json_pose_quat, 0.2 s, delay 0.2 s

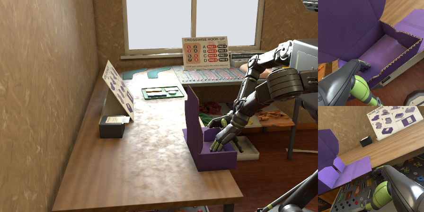R 388 -250 729, 37 80 -47, 91 -41 1, 71, tips 15 2 125, 21 88 126, 3 88 125, -13 91 121, -27 92 108. L 420 49 789, -20 2 -98, -98 4 20, 96, tips 15 13 123, 21 -105 124, 4 -107 125, -13 -107 121, -28 -104 102. Base. Camera 801 1172 1447, -8 -93 -36, -100 9 -2
{"right": {"position": [0.388, -0.250, 0.729], "rotation": [0.274, -0.719, -0.468, -0.434], "gripper": 0.071, "thumb": [0.015, 0.002, 0.125], "index": [0.021, 0.088, 0.126], "middle": [0.003, 0.088, 0.125], "ring": [-0.013, 0.091, 0.121], "little": [-0.027, 0.092, 0.108]}, "left": {"position": [0.420, 0.049, 0.789], "rotation": [0.066, 0.687, -0.719, -0.075], "gripper": 0.096, "thumb": [0.015, 0.013, 0.123], "index": [0.021, -0.105, 0.124], "middle": [0.004, -0.107, 0.125], "ring": [-0.013, -0.107, 0.121], "little": [-0.028, -0.104, 0.102]}, "base": [0.000, 0.000, 0.000]}

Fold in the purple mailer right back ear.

{"right": {"position": [0.391, -0.250, 0.731], "rotation": [0.272, -0.719, -0.469, -0.434], "gripper": 0.076, "thumb": [0.015, 0.003, 0.125], "index": [0.021, 0.095, 0.125], "middle": [0.005, 0.094, 0.125], "little": [-0.027, 0.093, 0.108]}, "left": {"position": [0.415, 0.051, 0.781], "rotation": [0.081, 0.685, -0.718, -0.090], "thumb": [0.014, 0.013, 0.123], "index": [0.021, -0.105, 0.125], "middle": [0.004, -0.104, 0.127], "ring": [-0.013, -0.106, 0.121], "little": [-0.028, -0.104, 0.103]}, "base": [0.000, 0.000, 0.001]}
